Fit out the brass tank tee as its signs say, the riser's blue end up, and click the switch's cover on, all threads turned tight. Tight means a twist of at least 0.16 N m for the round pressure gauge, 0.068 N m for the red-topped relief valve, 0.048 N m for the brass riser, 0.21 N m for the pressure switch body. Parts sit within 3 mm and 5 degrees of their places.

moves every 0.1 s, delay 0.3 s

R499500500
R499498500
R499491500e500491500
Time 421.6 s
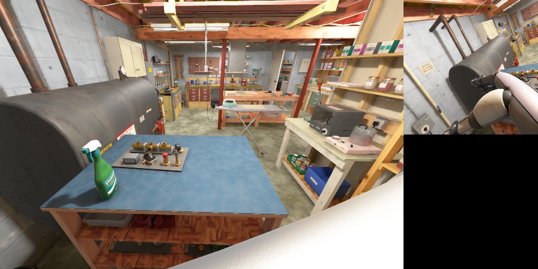C526 R434513262403519487486496599081t513490603i518589604m503590605r489590602e551515262 E501526

R499483500e500482500
R499474500e500475500
R499469500e500474499
R500470500e500475499
R500473500e500476500
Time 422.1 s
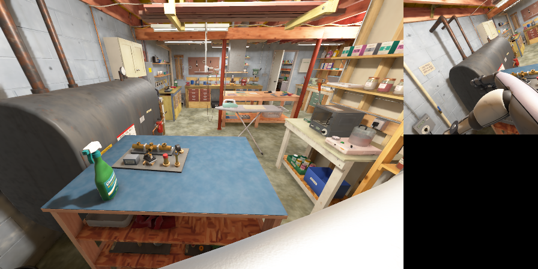C526 R434513262403519487486496599081t513490603i518589604m503590605r489590602e551514262 E501526

R500476500e500476500
R499476500e500476500
R499477500e500476500
R499480500e500476501
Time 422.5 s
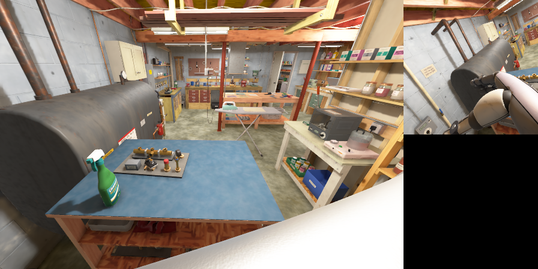C526 R434511262403519487486496599081t513490603i518589604m503590605r489590602e551514262 E501526

R499487500e500481501
hold
R499499501
hold
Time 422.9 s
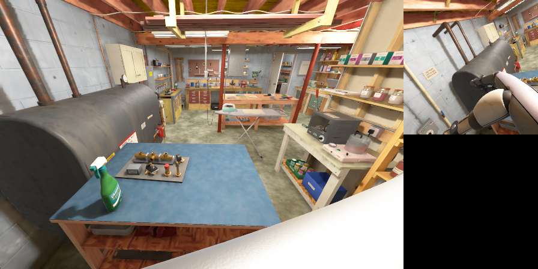C526 R434512262403519487486496599081t513490603i518589604m503590605r489590602e551514262 E501526

hold
hold
hold
R500500502
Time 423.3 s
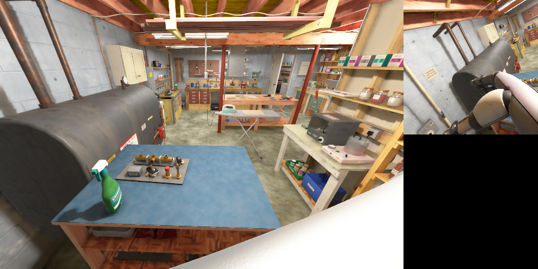C526 R434513262403519487486496599081t513490603i518589604m503590605r489590602e551515262 E501526

R504499513500503499500
R510500532501508497500
R520501556501514495500e514509510
R532504579502518493500e520514515
R545505598505520492500e528520516
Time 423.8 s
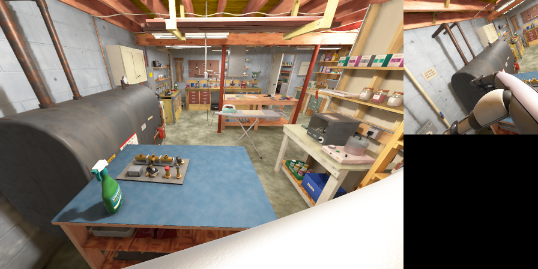C526 R436513266402520491490496599081t513490603i518589604m503590605r489590602e553516263 E501526

R557499608512518492500e536524513
R568490609521515493500e542528508
R581488608530513492500e547532503
R597497607535513487500e551537498
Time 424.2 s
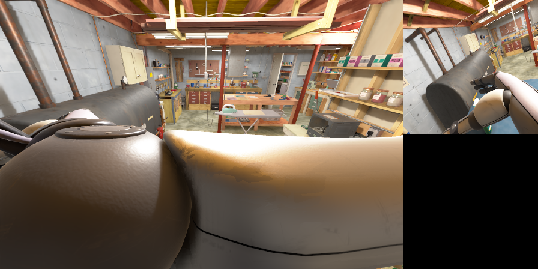C526 R451514299405528514511489599081t513490603i518589604m503590605r489590602e562522268 E501526

R613516605536515479500
R627540598535517470500
R628554582536516462500
R610546557539510456500
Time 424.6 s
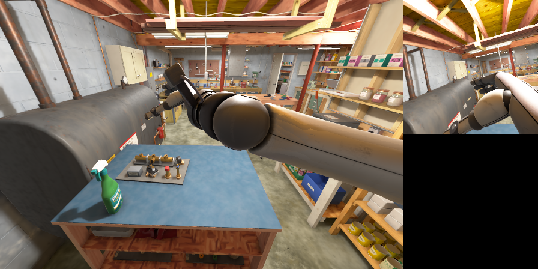C526 R485513339414531541521449583081t513490603i518589604m503590605r489590602e580535268 E501526

R586531534540504451500
R568526519538500447500
R562534512533499444500
R563547509527498443500e512518489
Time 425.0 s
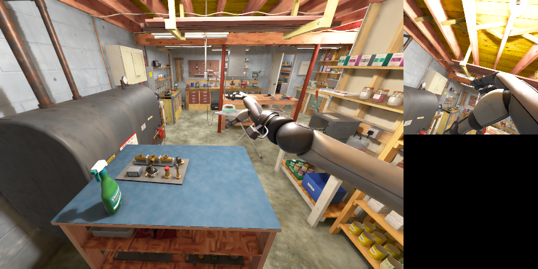C526 R527530363442542570494412548081t513490603i518589604m503590605r489590602e593550262 E501526

R566557505519497444500e511519490
R568565501512496446500e509516490
R567567496505496450500e508514490
R563565491501495455500e507513491
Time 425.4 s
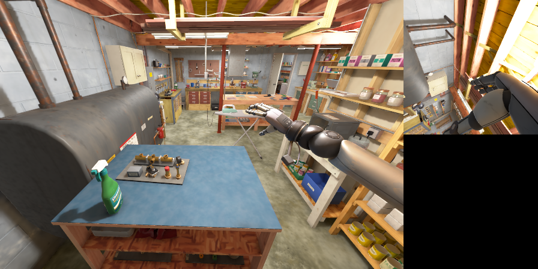C526 R552545367471545585434427516081t513490603i518589604m503590605r489590602e598557258 E501526

R557559487497495462500
R550550486495495468500
R540539486494496476500
R529527489495497483500
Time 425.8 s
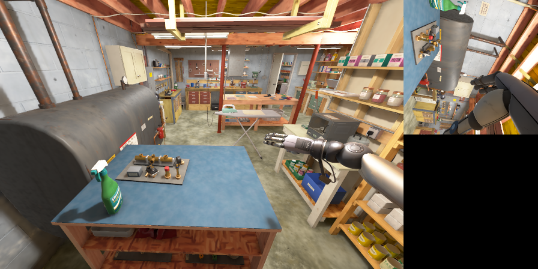C526 R576569365494552585404475509081t513490603i518589604m503590605r489590602e600562254 E501526

R516516493497499490500
hold
R500501498
hold
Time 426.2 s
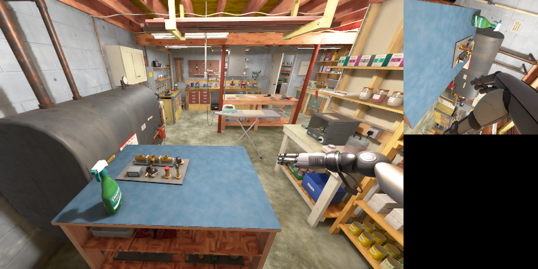C526 R588581361504557582400499506081t513490603i518589604m503590605r489590602e601564253 E501526

hold
hold
hold
hold
R498498500
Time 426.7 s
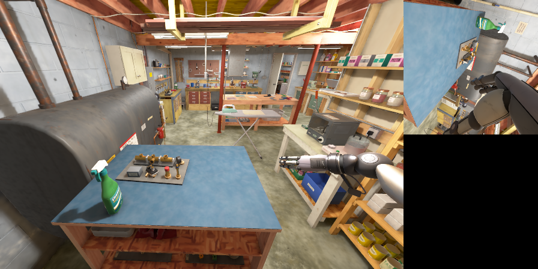C526 R589582360505557582400500506081t513490603i518589604m503590605r489590602e601564252 E501526

R497498500
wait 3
R499499499
B503502504
B509507513
B517513525
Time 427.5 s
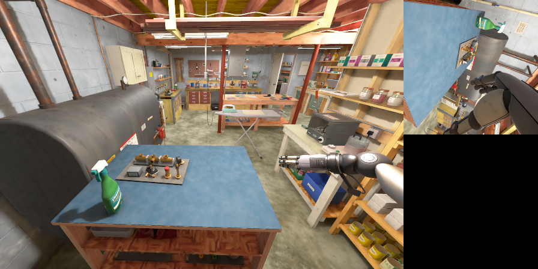C526 R589582360505557582400500506081t513490603i518589604m503590605r489590602e601564252 E501526

B524519536
B531525547
B538533559
B542537566
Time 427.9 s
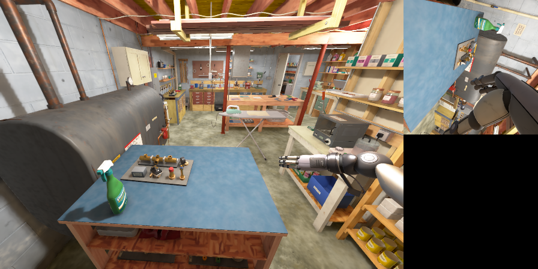C526 R588581361505557582400500506081t513490603i518589604m503590605r489590602e600564257 E501526

B546538569
B548540573
B548542576
B548542577
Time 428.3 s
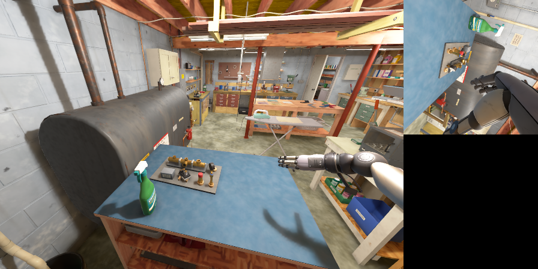C526 R590583363505558581400500506081t513490603i518589604m503590605r489590602e599564262 E501526

B548542576
B548539573
B544536568
B539533562
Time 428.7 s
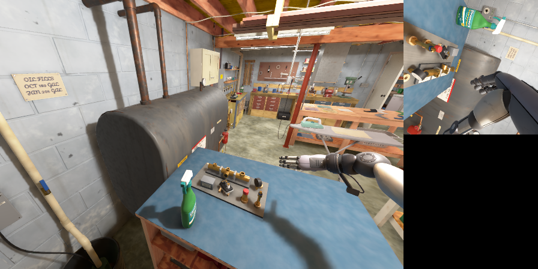C525 R590582362505557582400500506081t513490603i518589604m503590605r489590602e600564262 E501526

B534530553
B529524544
B522517533
B515510522
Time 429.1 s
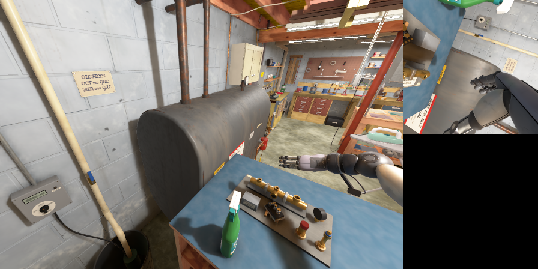C526 R589581360505557582400500506081t513490603i518589604m503590605r489590602e600564255 E501526

B507504511
hold
hold
hold
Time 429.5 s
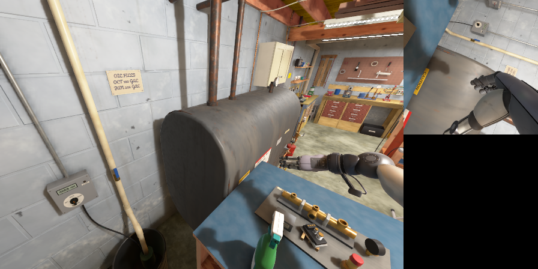C526 R589581359505558582400501506081t513490603i518589604m503590605r489590602e603564250 E501526

hold
hold
hold
hold
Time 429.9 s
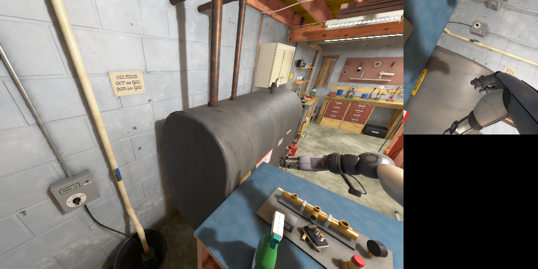C526 R589581360505557582400500506081t513490603i518589604m503590605r489590602e602564251 E501526

hold
E495501
E476507
E446516
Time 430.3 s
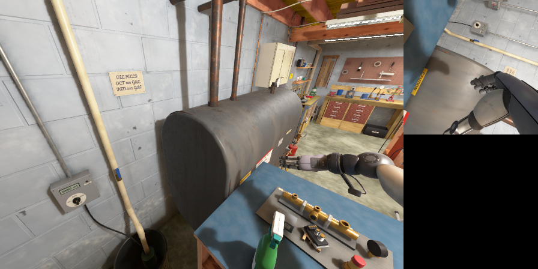C526 R589582360505557582400500506081t513490603i518589604m503590605r489590602e602564251 E501526

E413526
E384534
E366538
E361540
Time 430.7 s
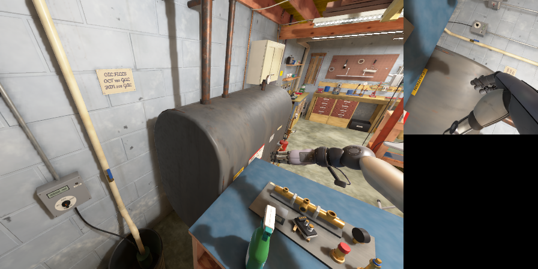C528 R571581371494557582400500493081t513490603i518589604m503590605r489590602e598563266 E493529

E371537
E394531
E428521
hold
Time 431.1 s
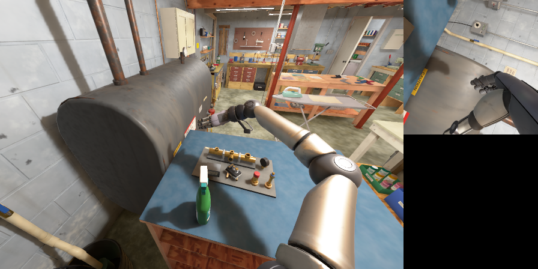C537 R483577391451557566420500441081t513490603i518589604m503590605r489590602e562559316 E461538

hold
hold
hold
hold
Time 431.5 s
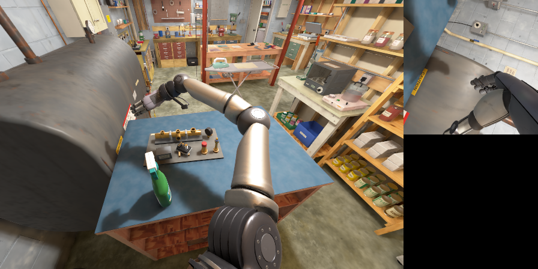C543 R435576381434557548442500419081t513490603i518589604m503590605r489590602e533558334 E443543

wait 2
R510504498498500497500t500508501i500492501m500492500r500492500
R520509497495500493500t500512501i500488501m500488500r500488500
R533516496492500489500t500512501i500487500m500488500r500488500
R542521495490501485500t500512500i500489500m500488500r500488500
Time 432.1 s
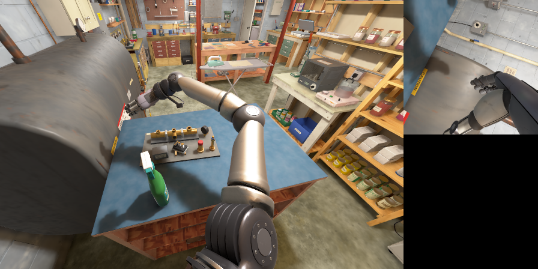C543 R434576380434558547442500418081t513492604i518586605m503588605r490588602e532558334 E443543

R547525494488501483500t500511500i500490500m500488500r500488500
R549526494487500482500t500510500i500494500m500497500r500494500
R550526494487500482500t500502500i500498500m500498500
R550526495487500482500t500506500i500496500m500497500r500498500
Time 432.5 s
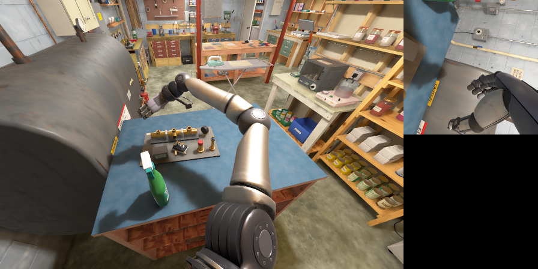C543 R447584378445573540442500419051t513507605i518570605m503571605r490571602e538561333 E443543

R550527494488500481500t501520496i500488498m500492498
R549526494488500482500t500504500i500497500m500498500
R549527494487501482500t500494500i500504500
R549527495487501482500m500502501
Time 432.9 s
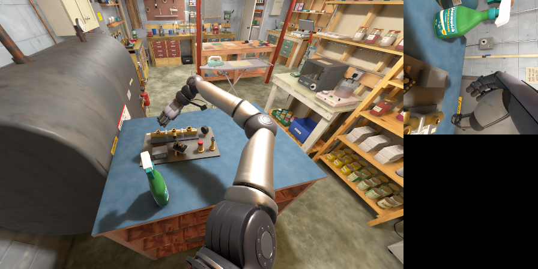C543 R466594376463589526442500419034t513518604i518563605m503566605r490568602e543565331 E443543

R548528495487501482500
R545528495488500482500
R537526495489500485500
R528521497492500488500
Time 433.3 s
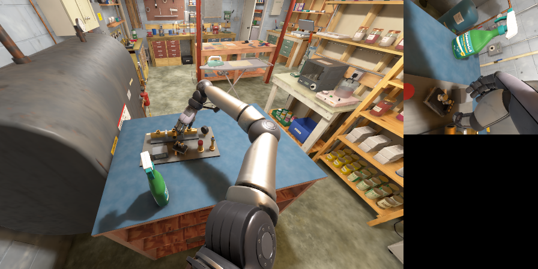C543 R484604374484598512441500419041t513513604i518567605m503567605r490567602e546569330 E443543

R516513498
R507505498498500497500
hold
hold
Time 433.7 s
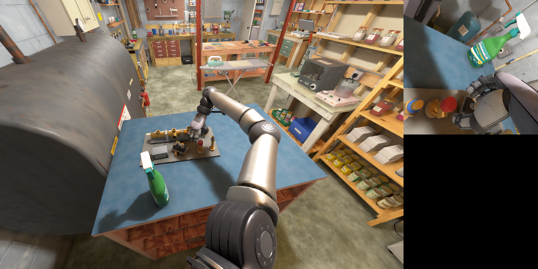C543 R495612372499600500441500419042t513512604i518567605m503567605r490567602e546570330 E443543

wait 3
R501500500
hold
hold
R501500499
hold
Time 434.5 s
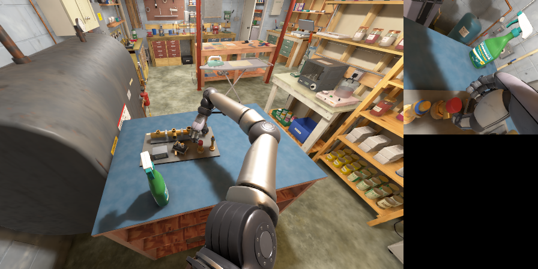C543 R496613372500600500441500420042t513512604i518567605m503567605r490567602e546570330 E443543

hold
R502506498
R502513497
R503517497
R502516498
R501510499
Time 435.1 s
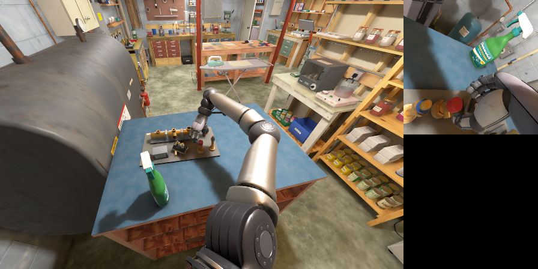C543 R496614372500600500441500420042t513512604i518567605m503567605r490567602e546570330 E443543

hold
hold
hold
R501500499500501500500t500505500i500496500m500496500r500496500
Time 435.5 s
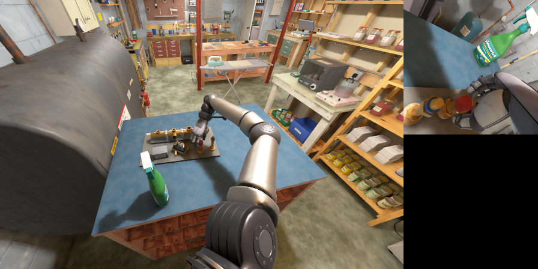C543 R496619372500600500441500419042t513512604i518567605m503567605r490567602e546571330 E443543

Rt500506500i500495500m500495500r500495500
Rm500495500r500495500
R500499499t500504500i500496500m500495500r500495500
Rt500503500i500496500m500495500r500495500
Rt500503500i500496500m500495500r500495500
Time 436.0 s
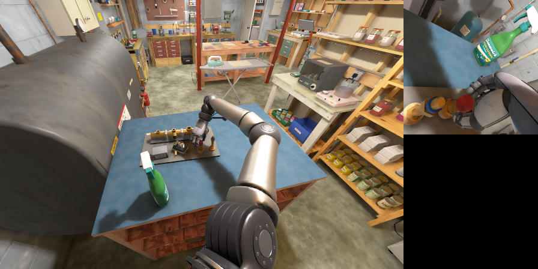C543 R496620372500600500440500420034t513516604i518563605m503563605r490563602e546571330 E443543

R501499499500501500500t500503500i500496500m500495500r500495500
Rt500504500i500496500m500495500r500495500
Rt500504500i500496500m500495500r500494500
Rt500499500i500496500m500500499r500494500
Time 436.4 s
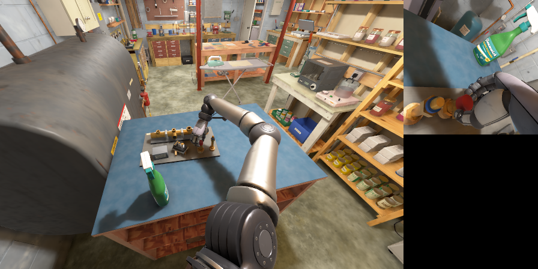C543 R496619372500600500440500420025t513520604i518558605m503557605r490557602e546571330 E443543

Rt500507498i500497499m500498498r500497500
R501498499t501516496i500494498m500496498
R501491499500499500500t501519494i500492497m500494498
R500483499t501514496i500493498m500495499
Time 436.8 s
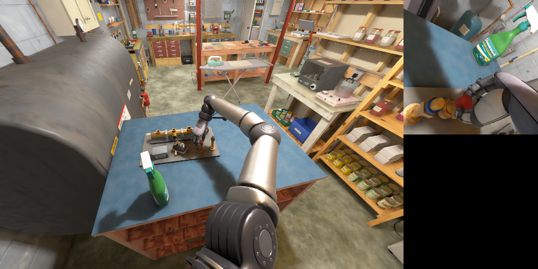C543 R496619372500600500439500421022t513520605i518555605m503554605r490550602e547571330 E443543

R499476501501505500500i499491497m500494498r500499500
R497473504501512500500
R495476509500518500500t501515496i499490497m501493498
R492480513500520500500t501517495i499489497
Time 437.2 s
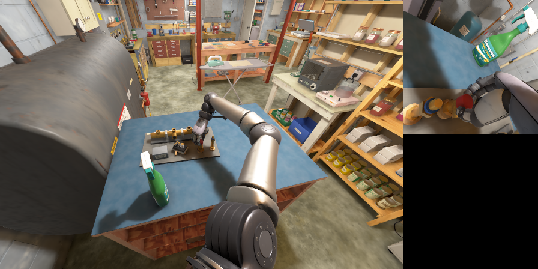C543 R496616372500600499440500420019t513524604i518556605m503554605r490550602e547571330 E443543

R490484516500521500500t502519494i499488497
R489486517500521500500
R489487518500522500500
R489489518500522500500i500487496
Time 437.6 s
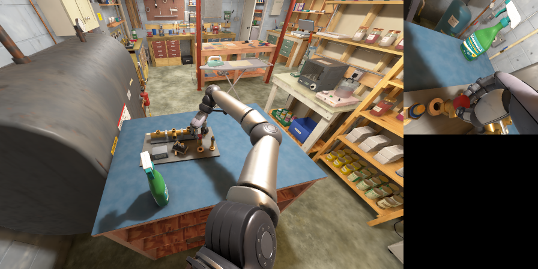C543 R494608376500600500424500435018t513524604i518556605m503553605r490549602e546570330 E443543

R489490519500521501500
R489490519500521501500
R489491519500521500500
R488491519501521500500
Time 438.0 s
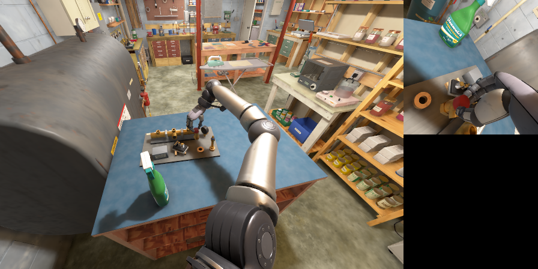C543 R490604383500600500409500458018t513524604i518556605m503553606r490549602e544567331 E443543

R488492519501521500500
R488492519501521500500
R489495518500521500500
R490497516500519500500
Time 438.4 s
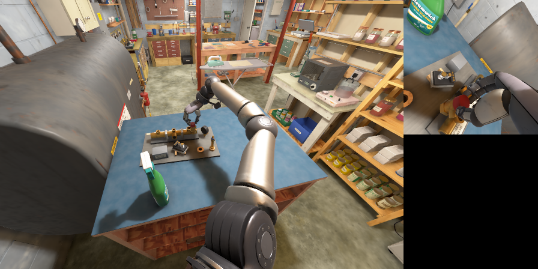C543 R486601390500600500401500483018t513524604i519556605m503553606r490549602e542564332 E443543

R493499510500513500500
R497499505
hold
hold
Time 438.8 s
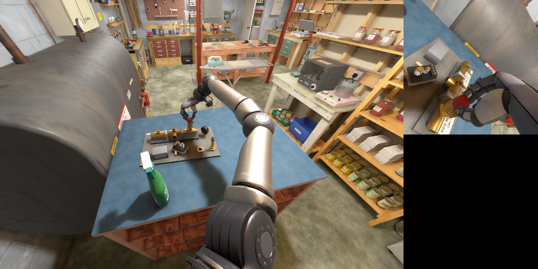C543 R482600397500600500400500508018t513524604i519556605m503553606r490549602e539562332 E443543

hold
hold
hold
R501498498
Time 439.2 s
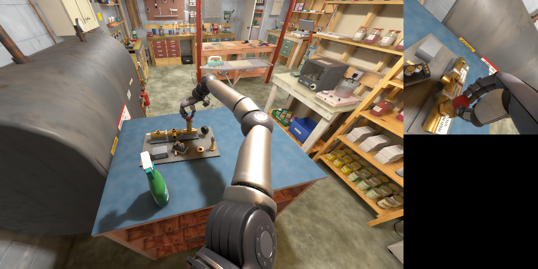C543 R481600398500600500401500511018t513524604i519556605m503553606r490549602e539562333 E443543

R501498497
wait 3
R499499501
R498500503
R499503502
